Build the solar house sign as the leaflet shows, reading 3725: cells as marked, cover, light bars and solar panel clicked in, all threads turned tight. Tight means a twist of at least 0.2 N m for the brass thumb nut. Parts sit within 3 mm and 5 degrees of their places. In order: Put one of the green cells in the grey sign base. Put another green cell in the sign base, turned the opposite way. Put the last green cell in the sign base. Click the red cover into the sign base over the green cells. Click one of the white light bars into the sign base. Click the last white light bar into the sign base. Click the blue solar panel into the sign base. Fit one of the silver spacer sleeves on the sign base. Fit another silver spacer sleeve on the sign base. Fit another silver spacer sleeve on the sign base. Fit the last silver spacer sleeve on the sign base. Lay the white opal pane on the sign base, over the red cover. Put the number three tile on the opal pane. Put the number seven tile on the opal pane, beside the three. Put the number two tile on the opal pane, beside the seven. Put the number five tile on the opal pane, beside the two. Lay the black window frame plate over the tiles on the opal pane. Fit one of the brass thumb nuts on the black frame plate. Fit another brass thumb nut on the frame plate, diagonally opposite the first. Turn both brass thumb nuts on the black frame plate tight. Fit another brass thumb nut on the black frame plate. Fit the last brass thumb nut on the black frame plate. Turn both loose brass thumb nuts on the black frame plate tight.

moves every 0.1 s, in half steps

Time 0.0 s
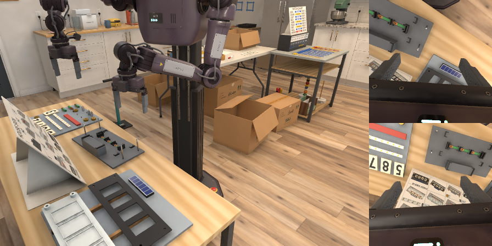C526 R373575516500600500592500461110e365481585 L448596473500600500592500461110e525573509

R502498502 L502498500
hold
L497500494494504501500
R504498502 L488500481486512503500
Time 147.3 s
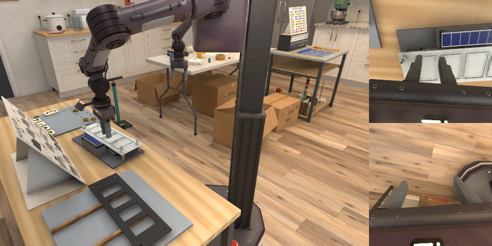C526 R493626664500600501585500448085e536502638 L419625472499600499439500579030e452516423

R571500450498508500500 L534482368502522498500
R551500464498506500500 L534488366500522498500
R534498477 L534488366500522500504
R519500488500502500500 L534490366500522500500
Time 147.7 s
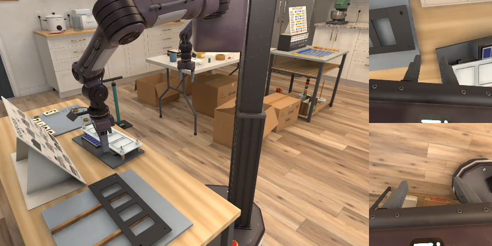C526 R502626657500600500583500445085e544496637 L426623443499600500453500589034e465509401

L536494365500522500500e568472434
L534498364500522500500e571480442
L534500366500522500500e579492447
L536502367500522500500e576496456
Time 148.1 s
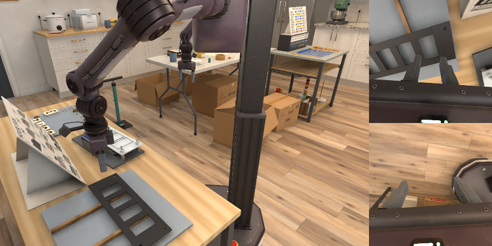C526 R503626657500600500583500444085e544496637 L433622414499600500469499595034e482505387

L534504368500522500500
R502498498 L530508382500520500500
L526510404498516500500
L516512433498510500500
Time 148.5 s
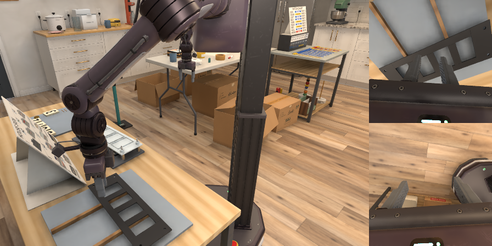C526 R503626657500600500583500444085e544496637 L439624390500600500482500598034e494504381

L510514459500506500500
L506508478
hold
hold
hold
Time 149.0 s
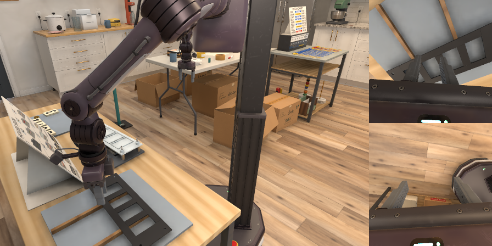C526 R502626657500600500583500444085e544496637 L440626386500600500484500599034e494505381

hold
L502500500
R502500500 L502500504
hold
hold
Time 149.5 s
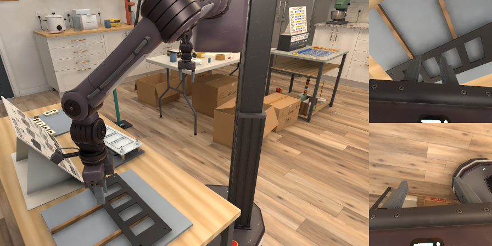C526 R503626657500600500583500444085e544496637 L440626386500600500484500599034e494505381

hold
B500499502
B500496506
B501491514
B502485521
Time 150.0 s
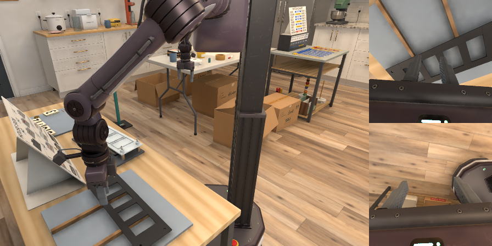C526 R500626658500600501584500446085e541496639 L442626386500600500482500598034e497505382

B502480528
R502502504 B502476535
B503472542
B504467548
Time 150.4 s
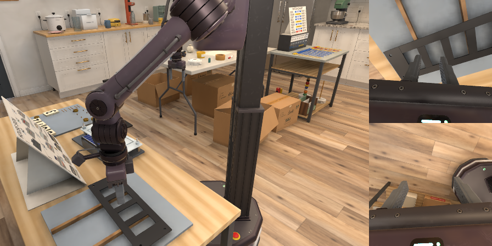C526 R484626663500600500589500455085e527496649 L455626387500600500472500596034e510505388

B504464554
B505460560
B506457564
B507454568
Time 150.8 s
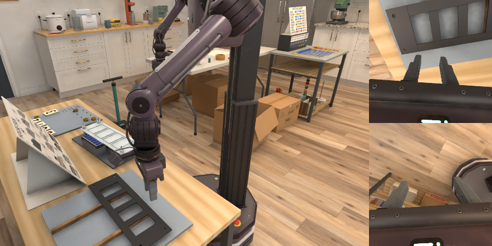C526 R455626667500600500596500472085e501496661 L477626390500600500455500589034e530505402

B507452572
B507449575
B508447578
B508446581
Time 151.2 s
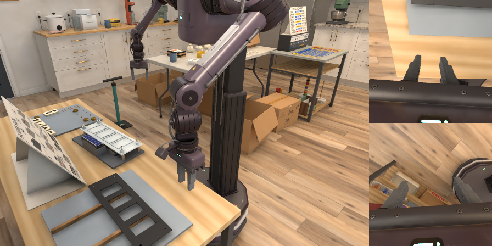C526 R419626666500600500600500494085e464496670 L503626401499600500436500576034e552505424

B508445582
L500500500 B508445582
B509445583
B509445582
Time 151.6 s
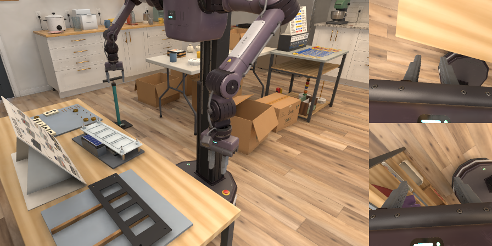C526 R380626654500600500598500520085e423496669 L528626419500600500418500558034e570505454

B508446581
B508447579
B507449576
B507451573
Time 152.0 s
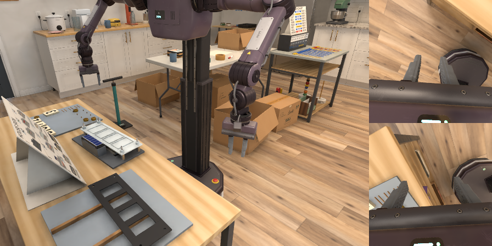C526 R346626634500600500590500543085e384496659 L547626442500600500407500536034e580505486

B506453570
R502498500 B506456565
B505459560
B505463555
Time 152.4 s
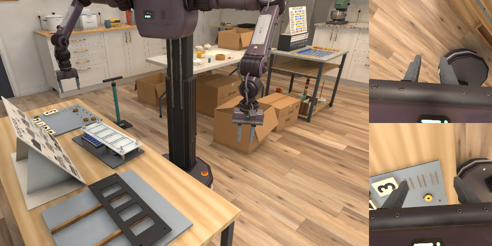C526 R323626611500600500580500560085e355496644 L559626464500600500401500517034e582505513

B504467550
B504471543
B503475537
B502480531
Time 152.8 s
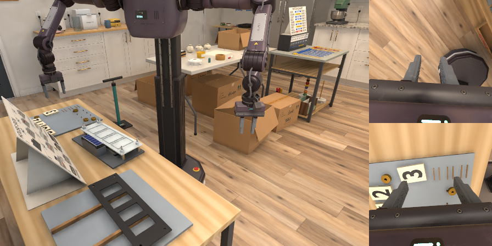C526 R310626593500600500571500571085e338496630 L564626480500600500400500503034e580505532

B501484523
B501489516
B500494509
hold
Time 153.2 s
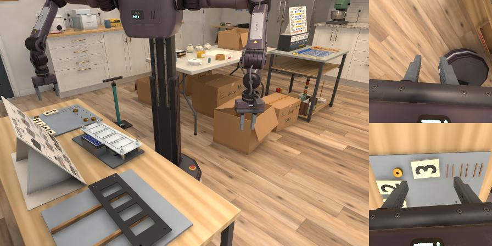C526 R306626586500600500567500574085e331496624 L565626486500600500400500498034e578505539

hold
hold
hold
hold
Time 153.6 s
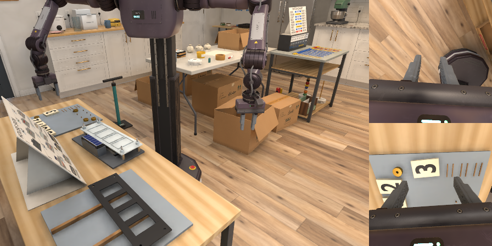C526 R306626586500600500567500574085e331496624 L565626486500600500400500498034e578505539

hold
hold
hold
R500514500
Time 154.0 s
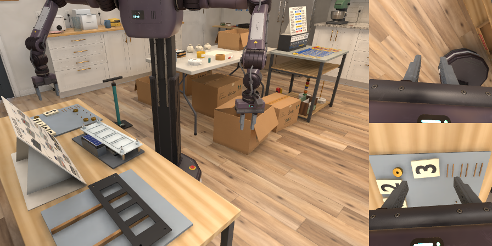C526 R306626586500600500567500574085e331496624 L565626486500600500400500498034e578505539

R498532498
R493546493500498500500
R489550489
R493542491500498500500
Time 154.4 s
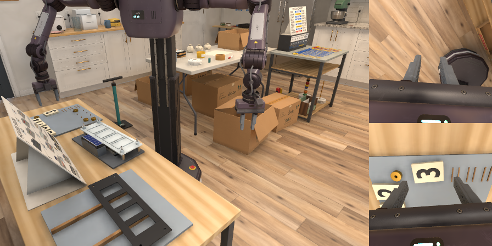C526 R304635584500600500566500575085e329502618 L565626486500600500400500498034e578505539

R496530498
R500514502
R502502502
hold
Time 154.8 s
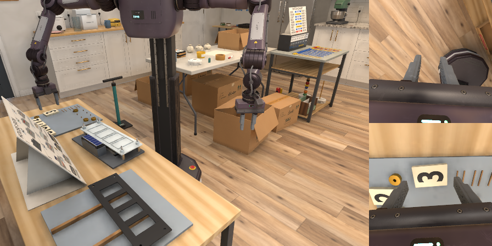C526 R304639584500600500566500575085e329505615 L565626486500600500400500498034e578505539

hold
hold
hold
R500520500
R500538500
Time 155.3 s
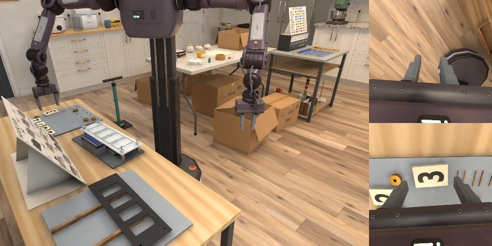C526 R304641584500600500566500575085e329506613 L565626486500600500400500498034e578505539

R502542502
R500536502
R502520502
hold
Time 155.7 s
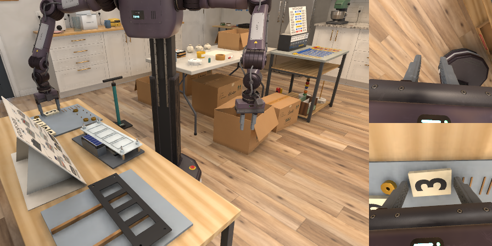C526 R304649583500600500566500575085e329512609 L565626486500600500400500498034e578505539

R500498502
R500500502498500500460
R502500500498500500460
R502498502500500500460
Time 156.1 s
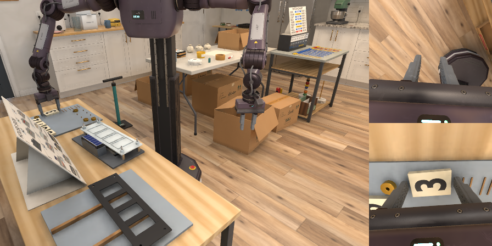C526 R304649584500600499566500575085e329512609 L565626486500600500400500498034e578505539

R500498502
R500498502500500500460
R500500500500500500490
R500500500500500500490
R502500502500500500490
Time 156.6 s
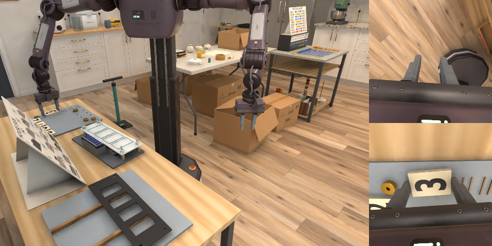C526 R304649584500600500566500575074e329512609 L565626486500600500400500498034e578505539

hold
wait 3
R502476500
R508452495
R534438473
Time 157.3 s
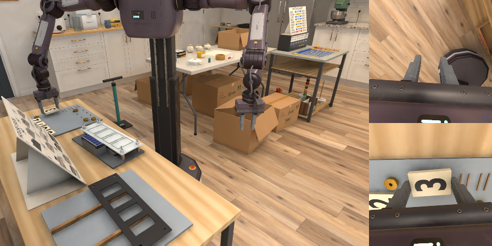C526 R304644583500600500566500575074e329508612 L565626486500600500400500498034e578505539

R567436450
R588444431
R601456422
R605468419
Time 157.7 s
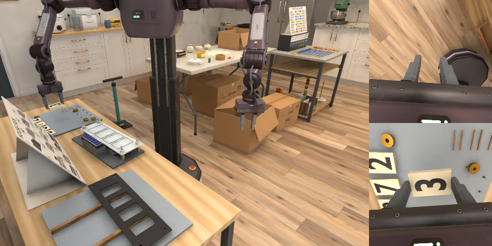C526 R322632569500600500566500575074e329503615 L565626486500600500400500498034e578505539

R608476417
R607480419
R610482417e498534432
R610486417e503538416
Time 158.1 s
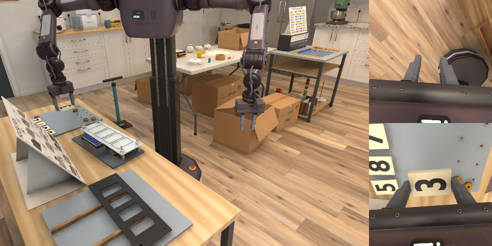C526 R346627550500600500566500575074e328509605 L565626486500600500400500498034e578505539

R608488417500502500500e510542407
R609492419e519544401
R610494417e529544394
R608496417
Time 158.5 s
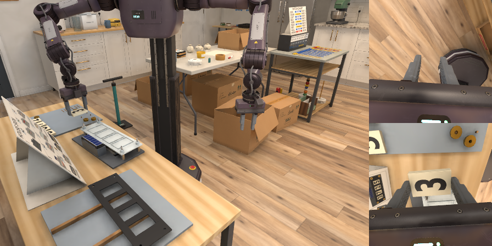C526 R370625531500600500566500575074e332519584 L565626486500600500400500498034e578504539

R608496417
R608498417
R610500417
R607502419e587524399
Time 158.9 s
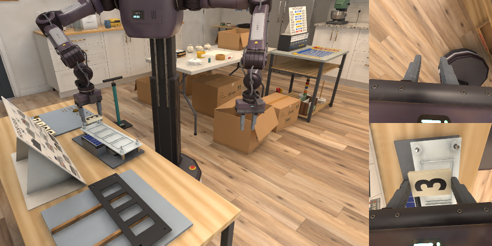C526 R394625512500600500566500575074e346527561 L566626486500600500400500498034e578505539

R608504417e597518406
R608508417e608518415
R603514423e615516428
R592516432e613510442
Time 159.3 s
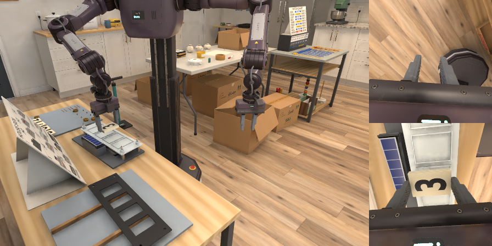C526 R417628494500600501567500575074e369531542 L566626486500600500400500498034e579505540

R575518444
R549520462
R528522480
R511512493
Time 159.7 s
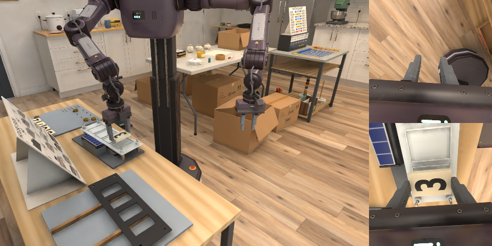C526 R430633484500600500566500575074e386533536 L566626486500600500400500498034e579505540

hold
R498498502
hold
hold
hold
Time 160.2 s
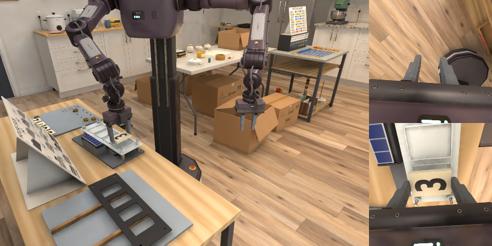C526 R430633484500600500566500575074e387533536 L566626486500600500400500498034e579505540

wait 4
R496498504
hold
hold
hold
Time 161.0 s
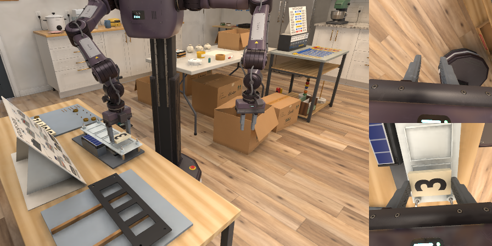C526 R430633484500600500566500575074e386533536 L566626486500600500400500498034e579505540

R502508502496500498500
R504516502492500497500
R502518504490500497500
R499514506492500497500
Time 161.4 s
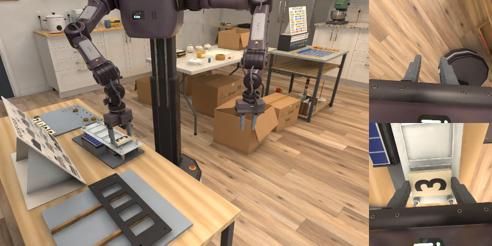C526 R431637484502600495567503575074e384535537 L566626486500600500400500498034e579505540

R498510504494500499500
R498506502
R499504506
R499502510502500500500
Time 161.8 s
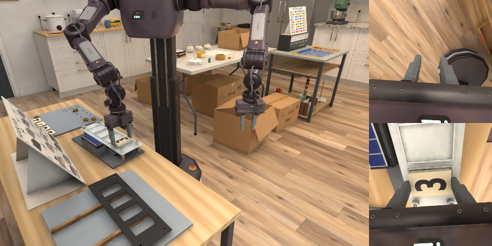C526 R431638484501600493566504575074e383536538 L566626486500600500400500498034e579505540

R497502510504500500500
R498504504508500501500
R498506502510500503500
R500504500508500503500
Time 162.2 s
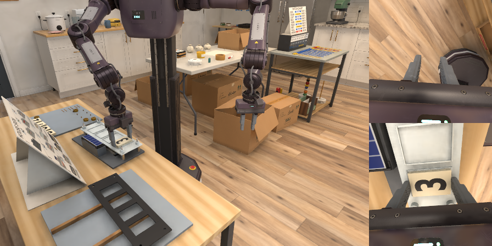C526 R430639485500600499567500575074e388536537 L566626486500600500400500498034e579505540

hold
hold
hold
R498500504500500500510
R498500504500500500506
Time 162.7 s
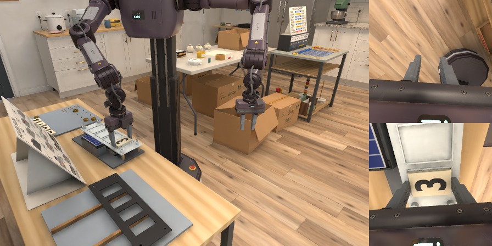C526 R431639484500600500567500574074e389536537 L566626486500600500400500498034e579505540

hold
hold
hold
R500498502
hold
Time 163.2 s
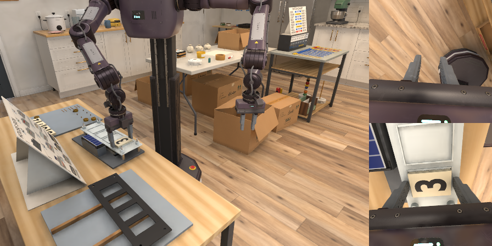C526 R430640484500600500567500574082e389536537 L566626486500600500400500498034e579505540

hold
hold
R492480505
R481464512500500500496
R448460526
